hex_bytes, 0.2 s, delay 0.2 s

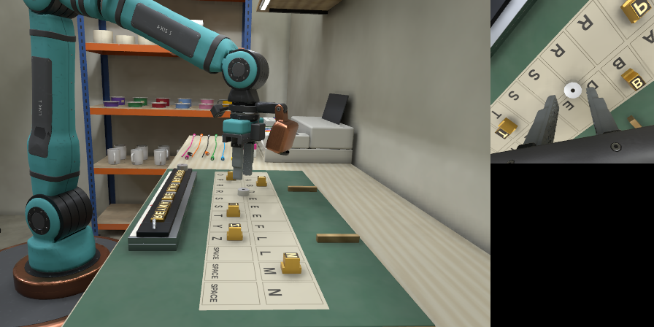R 0 199 789, 0 100 0, 46 0 89, 37. Camera 263, 1 22 98, 100 -3 0

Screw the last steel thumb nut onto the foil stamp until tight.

7F77FD7FE800800800A98
